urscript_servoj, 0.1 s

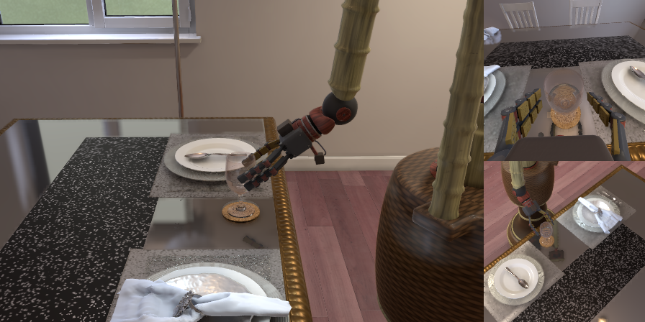R joints -12 4 62 106 -48 -47 7, 482 255 122, 44 66 -61, 83 -56 0, 99. Torso joints 252. Camera -440 857 667, 76 -49 -42, -54 -84 -1
servoj([-0.2149, 0.0666, 1.0903, 1.8485, -0.8461, -0.8203, 0.1263])
rq_move(63)
set_torso([0.252])

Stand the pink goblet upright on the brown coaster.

servoj([-0.1317, -0.0232, 1.0532, 1.9667, -0.9430, -0.8230, 0.1465])
rq_move(39)
